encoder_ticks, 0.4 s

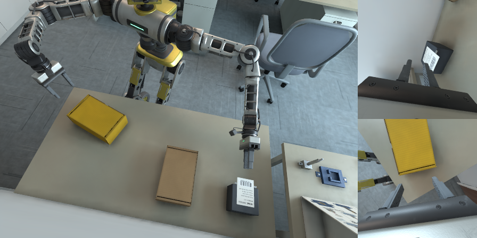R joints 87 42 -79 87 99 -86 -44, 502 -154 178, 1 31 -95, 100 -1 1, 75. L joints 69 104 -108 76 79 25 -68, 377 738 150, 91 36 -21, -19 -7 -98, 30. Torso joints 338. Base. Camera 727 512 916, -45 -16 -88, -49 87 9
3037,2522,1149,3042,3178,1073,1551,75,2837,3228,821,2917,2952,2336,1269,30,338,0,0,2048

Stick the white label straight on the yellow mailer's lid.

3037,2524,1149,3043,3179,1073,1551,75,2771,3067,629,2724,3131,2582,1287,30,338,0,0,2048
